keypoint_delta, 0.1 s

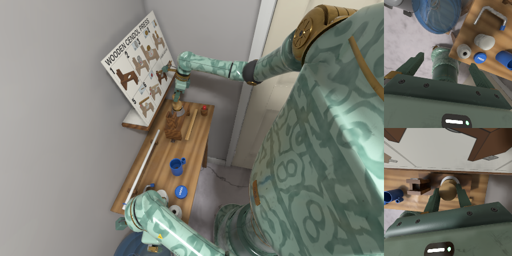R -112 610 702, -34 94 -2, -3 1 100, 38. L -127 642 105, 0 100 0, 7 0 100, 110. Base. Camera 1620, -4 78 62, 100 5 0

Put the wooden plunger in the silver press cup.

R500506499498499538500499463 L500500500 B500500500
